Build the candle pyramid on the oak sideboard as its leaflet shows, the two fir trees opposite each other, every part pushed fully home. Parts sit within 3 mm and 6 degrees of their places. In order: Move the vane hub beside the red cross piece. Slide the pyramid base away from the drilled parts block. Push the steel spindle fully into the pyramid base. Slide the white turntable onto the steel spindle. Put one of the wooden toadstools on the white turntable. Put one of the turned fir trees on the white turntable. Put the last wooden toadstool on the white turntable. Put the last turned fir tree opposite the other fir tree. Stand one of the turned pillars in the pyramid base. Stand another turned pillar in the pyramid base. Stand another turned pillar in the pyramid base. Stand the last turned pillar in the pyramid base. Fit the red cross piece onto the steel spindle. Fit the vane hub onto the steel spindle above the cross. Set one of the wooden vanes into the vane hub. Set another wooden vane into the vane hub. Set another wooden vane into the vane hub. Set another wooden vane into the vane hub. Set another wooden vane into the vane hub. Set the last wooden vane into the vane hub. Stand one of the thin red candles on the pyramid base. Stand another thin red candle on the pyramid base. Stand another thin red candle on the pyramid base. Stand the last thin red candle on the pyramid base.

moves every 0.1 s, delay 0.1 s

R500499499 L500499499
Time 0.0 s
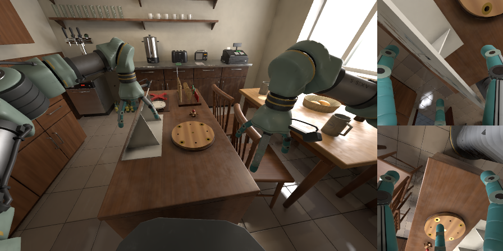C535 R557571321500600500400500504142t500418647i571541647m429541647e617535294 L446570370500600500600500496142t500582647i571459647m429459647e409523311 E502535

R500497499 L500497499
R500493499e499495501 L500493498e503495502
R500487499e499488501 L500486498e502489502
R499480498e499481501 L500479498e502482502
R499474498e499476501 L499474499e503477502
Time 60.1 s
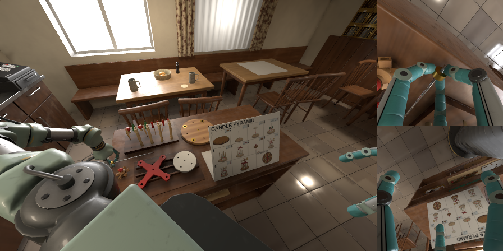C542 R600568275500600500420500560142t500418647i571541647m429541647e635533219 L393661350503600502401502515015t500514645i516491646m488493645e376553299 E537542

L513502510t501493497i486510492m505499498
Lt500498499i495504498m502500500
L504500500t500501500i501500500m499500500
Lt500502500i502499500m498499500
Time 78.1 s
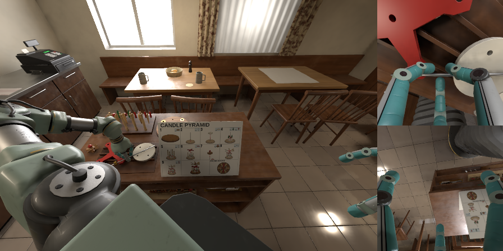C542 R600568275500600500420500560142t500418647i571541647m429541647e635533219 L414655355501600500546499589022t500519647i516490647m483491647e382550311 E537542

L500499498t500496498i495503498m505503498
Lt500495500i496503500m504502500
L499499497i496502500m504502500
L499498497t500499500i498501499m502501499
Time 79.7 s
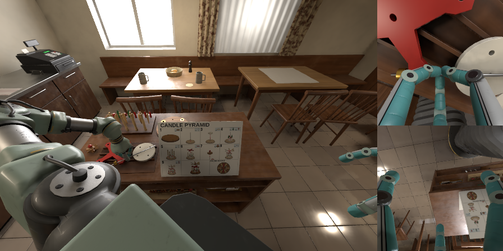C542 R600568275500600500420500560142t500418647i571541647m429541647e635533219 L414655354501600500546499589004t500510645i507498643m489494646e381550311 E537542

Lt500501500i501499500m499499500
Lt500502500i502499500m498499500
Li502499500
hold
hold
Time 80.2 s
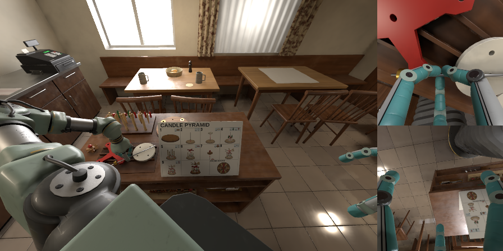C542 R600568275500600500420500560142t500418647i571541647m429541647e635533219 L414655354501600500546499589008t500512645i508498643m487492646e381550310 E537542

L500500498
L500501498t500498501i500498503m503502500
hold
Lt500498501
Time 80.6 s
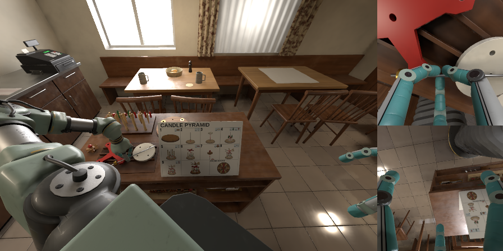C542 R600568275500600500420500560142t500418647i571541647m429541647e635533219 L414655354501600500546499589009t500512645i509497644m487492646e382550311 E537542

Lt500500499i499499500m502501499
Lt500497498i495502497m506503497
hold
Lt500496499i495502497m507504497
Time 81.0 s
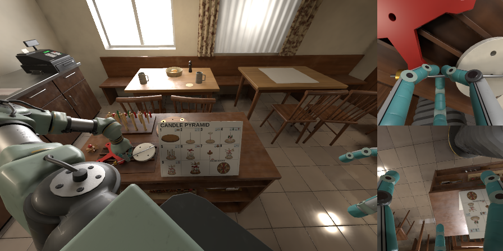C542 R600568275500600500420500560142t500418647i571541647m429541647e635533219 L414656354501600500546499589007t500511645i509496646m489493646e382550311 E537542

Lm506504497
L501498499t500497499
Li495501498m506504497
hold
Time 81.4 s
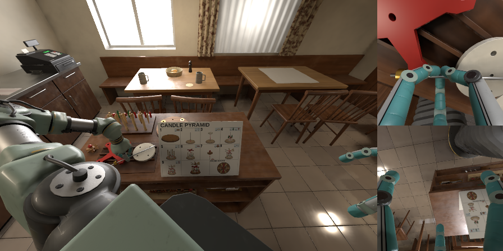C542 R600568275500600500420500560142t500418647i571541647m429541647e635533219 L414656354501600500546499589004t500509645i508497645m489494646e382550311 E537542

hold
L500491499t500497499
L500484499m507503497
L500479499
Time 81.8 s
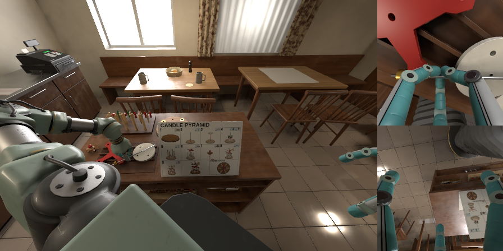C542 R600568275500600500420500560142t500418647i571541647m429541647e635533218 L414655354501600500546499589003t500509645i507497645m489494646e382550311 E537542

L500479499e495498491
L500485498i495502498m506504497
Lt500497499
hold
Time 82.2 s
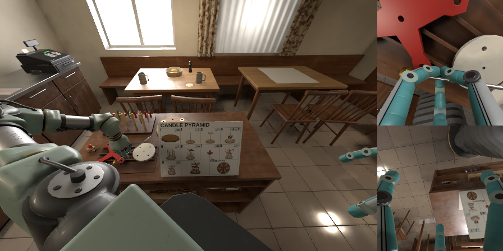C542 R600568275500600500420500560142t500418647i571541647m429541647e635533219 L414649354501600501546499589000t500508645i507496645m492495645e380549307 E537542

Lm504502498
hold
Lt500502501i502499502m499499502
hold
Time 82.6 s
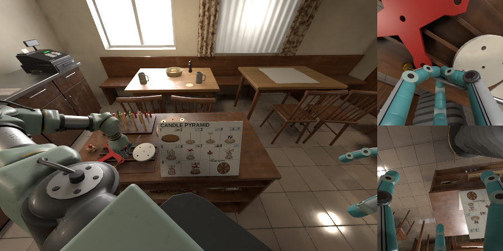C542 R600568275500600500420500560142t500418647i571541647m429541647e635533219 L414649354501600500546499589000t500508645i506496645m493496645e380549307 E537542

Lt500502501i502499501
L499494497501500499500
L497489495502501498500
L495486493503501497500m500500499
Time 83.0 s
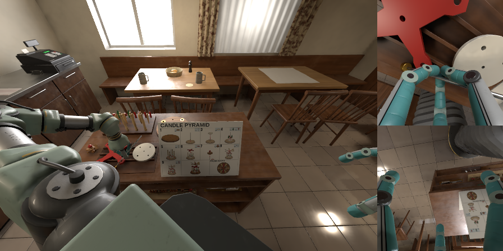C542 R600568275500600500420500560142t500418647i571541647m429541647e635533219 L414648354501600501546499589004t500510646i509495647m491495647e379549307 E537542

L495485492503501496500
L495486492504501496500
L495486492504502496500
L494487491504503496500m501501499
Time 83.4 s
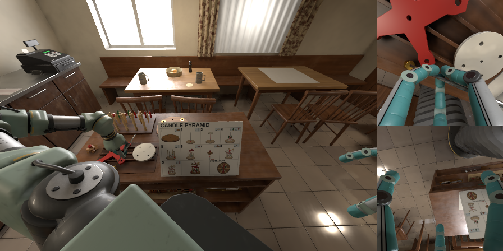C542 R600568275500600500420500560142t500418647i571541647m429541647e635533219 L412644352505600504547494588005t500510647i509495647m491495647e377546300 E537542

L494487491504504496500i499500500
L493488490503505495500
L493488489504505495500m502500500
L492489489504505494500
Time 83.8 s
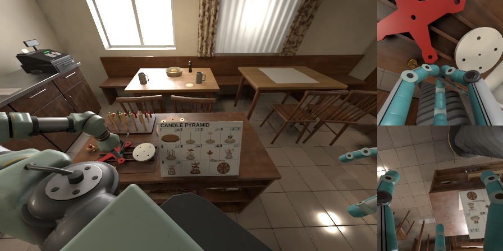C542 R600568275500600500420500560142t500418647i571541647m429541647e635533219 L410640350510599509550487585004t500510647i509495647m491495646e374544293 E537542

L492489489504505494500
L491490489504506494500
L490491489504506493500
L489492489504506493500
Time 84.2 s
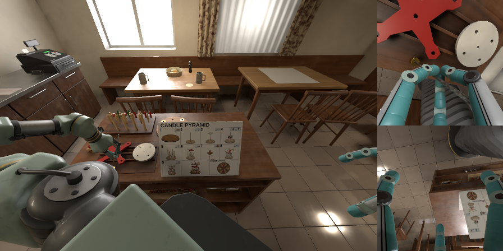C542 R600568275500600500420500560142t500418647i571541647m429541647e635533219 L407636346518598512555480581004t500510647i509495647m492495647e372542284 E537542

L489493489505506492500
L489494489505506491500m499500500
L488494490506506491500
L487495490506506490500e497516475
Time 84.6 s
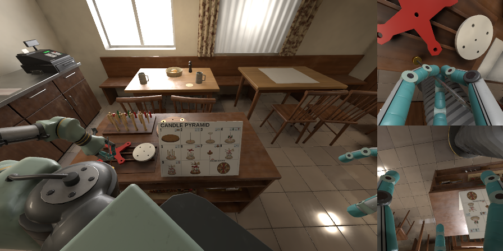C542 R600568275500600500420500560142t500418647i571541647m429541647e635533219 L404634343528595516558470576004t500510647i509495647m492495646e370543275 E537542

L486496490505507490500e497518475
L487497491505507489500
L487497491505507490500
L487499492505506490500
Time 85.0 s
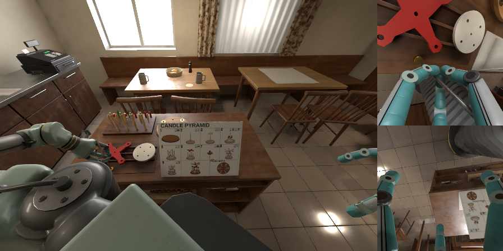C542 R600569275500600500420500560142t500418647i571541647m429541647e635534219 L399634340541589519559458569004t500510647i508495647m491495647e369550266 E537542

L487499493505506490500
L488499494504506490500
L490499495503505491500
L493499497502504494500
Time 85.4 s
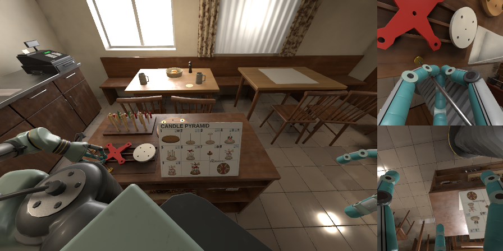C542 R600570275500600500420500560142t500418647i571541647m429541647e635534219 L395634338554582521558447561004t500510647i508495647m491495646e370556262 E537542

L497499498
hold
hold
L501503499t500504500i504498500m497498500
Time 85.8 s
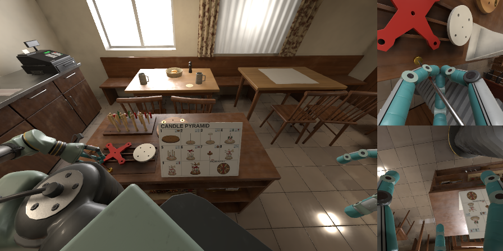C542 R600570275500600500420500560142t500418647i571541647m429541647e636534219 L394634338559578520557442558004t500510647i508495647m491495646e370558263 E537542

L501507499499500501500t500513500i511494500m490494500
L501511499499499501500t500516500i514492500m487492500
L501512499498497502500t500512500
L501513499497494502500
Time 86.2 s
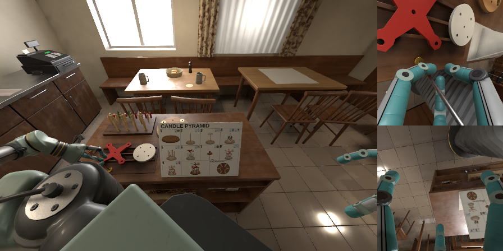C542 R600570275500600500420500560142t500418647i571541647m429541647e635534219 L394637338558579519557443559023t500520647i516491647m484491646e370559264 E537542

L501512499496493502500e500505501
L501511498495492502500
L500510498495491503500
L500508498495491503500
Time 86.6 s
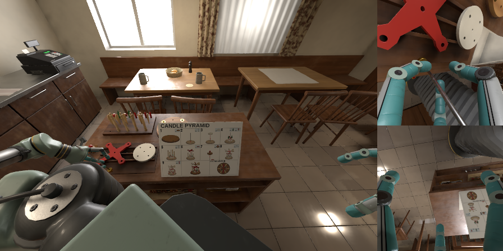C542 R600569275500600500420500560142t500418647i571541647m429541647e635533219 L394641338555581520554447566036t500526647i523487647m478487646e370560264 E537542

L500509498495491503500
L500509498495491503500
L499509498495491503500
L499509497495491503500
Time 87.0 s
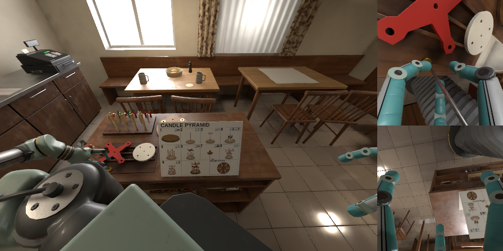C542 R600568275500600500420500560142t500418647i571541647m429541647e635533219 L394644338549584520548454575036t500526647i523487647m478487646e370559265 E537542

L500509497495491502500
L501511497495491502500
L501511498495491502500
L500512498496492502500
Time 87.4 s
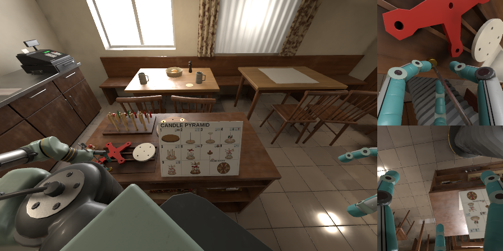C542 R600568275500600500420500560142t500418647i571541647m429541647e635533219 L394648337545587520540460583036t500526647i523487647m478487646e370558266 E537542

L500512498496492502500
L501512498497494502500
L502513498
L502513499
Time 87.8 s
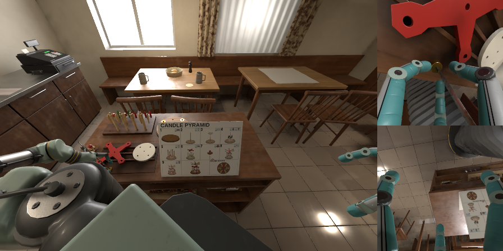C542 R600568275500600500420500560142t500418647i571541647m429541647e635533219 L394653337541589520533466588036t500526647i523487647m478487646e370558269 E537542

L501512499e501511503
L501507500
hold
hold
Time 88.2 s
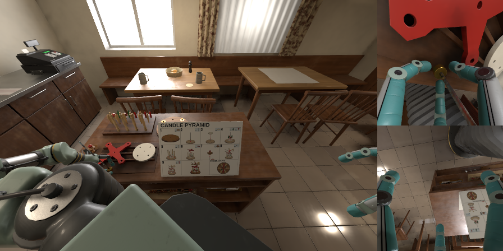C542 R600568275500600500420500560142t500418647i571541647m429541647e635533219 L394658337540589520532466589036t500526647i523487647m478487646e370561270 E537542

hold
L501500498t500499500i499500500
Lt500496498i495503498m504503498
L501501499t500497500i497502500m503502500
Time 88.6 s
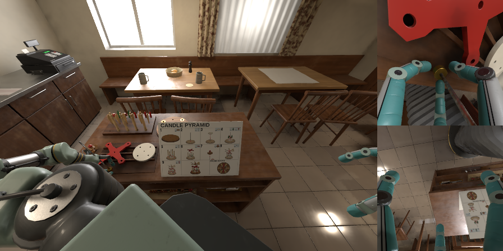C542 R600568275500600500420500560142t500418647i571541647m429541647e635533219 L394658337540590520532466589036t500526647i522487647m478487646e370561270 E537542

L501501499t500497499i497502499m503502499
L501501499t500495498i493504497m507504497
Lt500499500i499501500m501500500
Lt500497499i495503498m505502498
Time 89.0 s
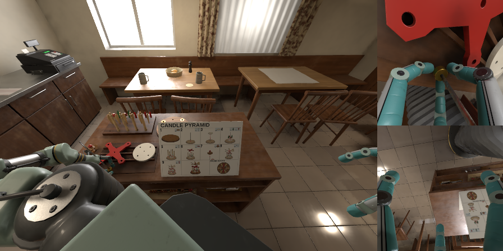C542 R600568275500600500420500560142t500418647i571541647m429541647e635533219 L395659337540590519532466589024t500521645i517490645m483490644e370562270 E537542

Lt500495499i494504498m505503499
Lt500498500i496502499m503502500
Lt500498500m502502500
Lt500497499i495503498m504502498
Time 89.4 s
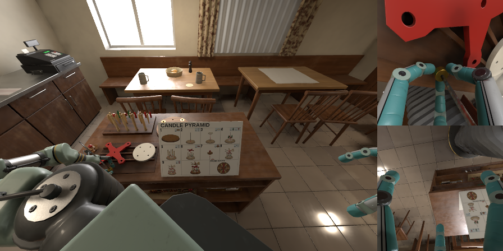C542 R600568275500600500420500560142t500418647i571541647m429541647e635533219 L395659337540590520532466589022t500520646i516490645m485491645e370562270 E537542

Lt500495498i494504497m506503497
hold
Lt500494498i493505497
Lm506503498
L500498499
L500495499
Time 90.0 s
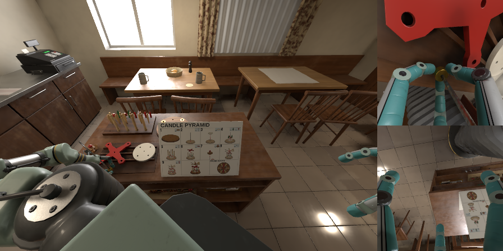C542 R600568275500600500420500560142t500418647i571541647m429541647e635533219 L395659337540590520532466588021t500519645i516491645m485491645e370562270 E537542

L500492499
L500489499
L500489498
L500491498
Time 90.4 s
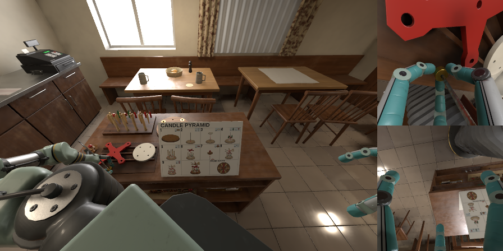C542 R600568275500600500420500560142t500418647i571541647m429541647e635533219 L395657337540590520532466589021t500519646i516491645m485491645e370561270 E537542

Lt500493497i491505496m507504496
Lt500492497i490506495m509505496
Lt500491496i489507494m510506494
Lm510506495
L501497499
L501491499
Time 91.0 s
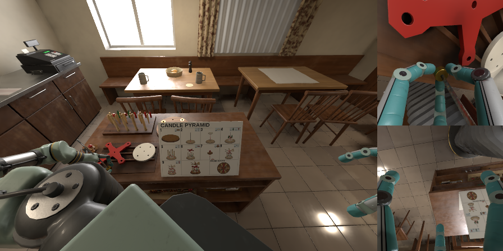C542 R600568275500600500420500560142t500418647i571541647m429541647e635533219 L395656337540590520532466589020t500519646i516491645m486491645e370559270 E537542

L501483500500500501500
L507479504500501503500
L515479509500501506500
L526482518501502509500e502478525
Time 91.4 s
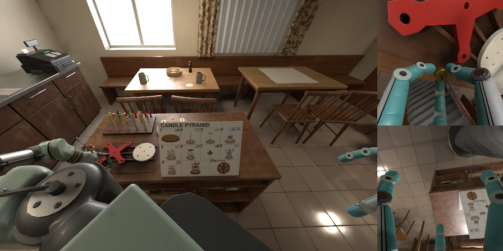C542 R600568275500600500420500560142t500418647i571541647m429541647e635533219 L395651337539590519533467589020t500519646i516491645m486491645e370556269 E537542

L533485525502503511500e504480535
L539489532503503511500e507487544
L541492536503503510500
L540495539503502508500
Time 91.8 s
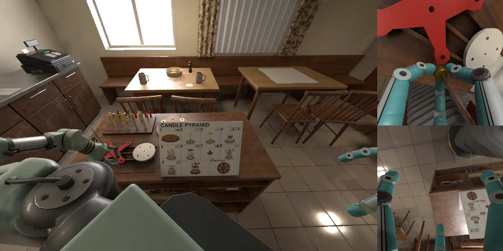C542 R600568275500600500420500560142t500418647i571541647m429541647e635533219 L405647346528594520539470587020t500519646i515491645m486491645e371549280 E537542

L539496541503501507500
L538497541503500505500
L538497541503500504500
L538498541503499503500
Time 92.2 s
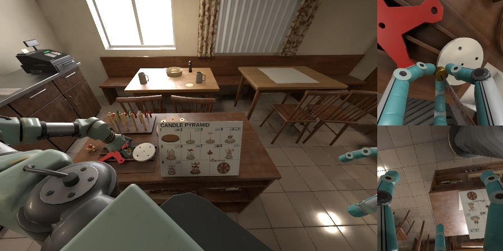C542 R600568275500600500420500560142t500418647i571541647m429541647e635533219 L419645360520595522544471585020t500519646i515491645m486491645e376549298 E537542

L538498541503499502500
L538500541502498501500
L538500542502498500500
L538500541501497499500
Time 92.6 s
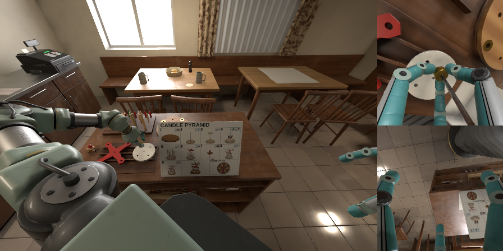C542 R600568275500600500420500560142t500418647i571541647m429541647e635533219 L432646375517595525544470585020t500519645i515491645m486491645e383553314 E537542

L537500541501497499500
L537500541501497498500
L538500541500497498500
L538499541500496497500e540508537
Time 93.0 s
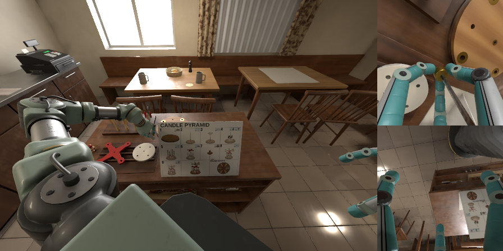C542 R600568275500600500420500560142t500418647i571541647m429541647e635533218 L445646390518595526540469586020t500519645i515491645m486491645e394557327 E537542

L538499541499496497500
L538498541499495496500
L537499540498495496500
L536499538498495496500
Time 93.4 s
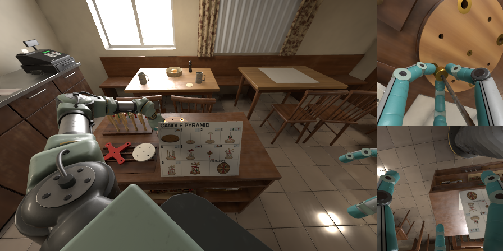C542 R600568274500600500420500560142t500418647i571541647m429541647e635533218 L459647405520595526535469588020t500519645i515491645m486491645e408561339 E537542

L533500536498496497500
L525505527499496497500
L518509518
L509508508
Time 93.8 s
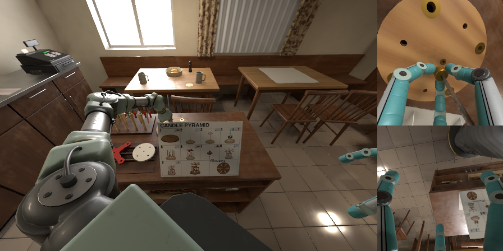C543 R599568274500600500420500560142t500418647i571541647m429541647e635533218 L471648418523594524529470591020t500519645i515491645m486491645e424565348 E537542

hold
hold
L500497498500500500500
hold
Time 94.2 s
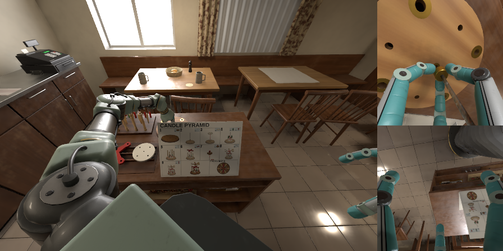C542 R599568274500600500420500560142t500418647i571541647m429541647e635533218 L473651421523594524527470591020t500519645i515491645m486491645e428567349 E537542

hold
L501500499499500499500
L501501499498500499500
L500503499497500499500
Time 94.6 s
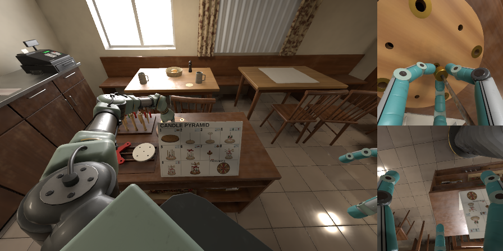C542 R599568274500600500420500560142t500418647i571541647m429541647e635533218 L473651421523594524527470591020t500519645i515491645m486491645e428567349 E537542

L500502498
L499502498
L500502498
L500502498
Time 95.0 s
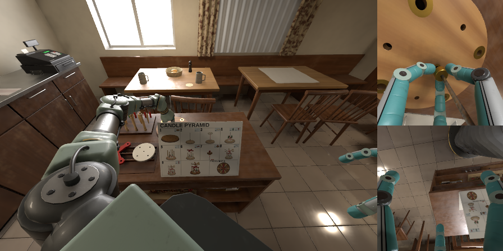C542 R599568274500600500420500560142t500418647i571541647m429541647e635533218 L473653421524595521527472592020t500519645i515491645m486491645e430569349 E537542

L501501498
L500500498
hold
hold
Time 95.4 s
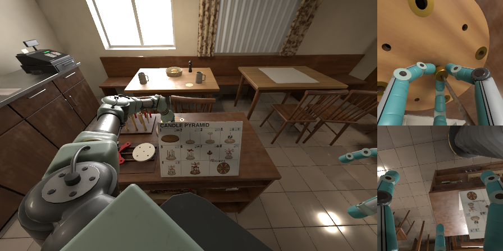C542 R599568274500600500420500560142t500418647i571541647m429541647e635533218 L473654421524595521527472592020t500519645i515491645m486491645e431570350 E537542

hold
L500499499
L500500499
L500501498
L500502498
